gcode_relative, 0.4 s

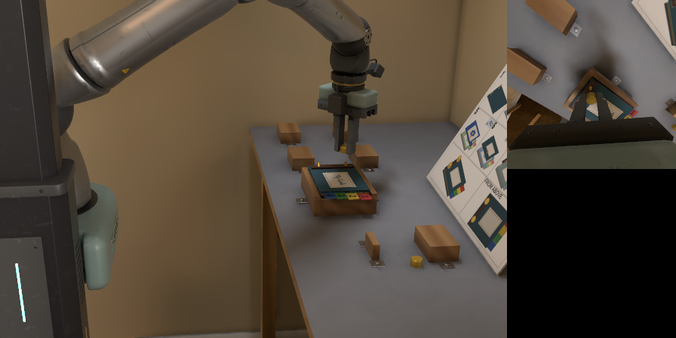R 258 -551 96, 0 0 -100, -75 -67 0, 18. Base. Camera -1010 -226 535, 93 -10 -35, -11 -99 0

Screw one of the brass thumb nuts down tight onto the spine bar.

G91 G1 X-0.6 Y0.3 Z-2.4 A-0.1 B0.2 C1.6 S12.5
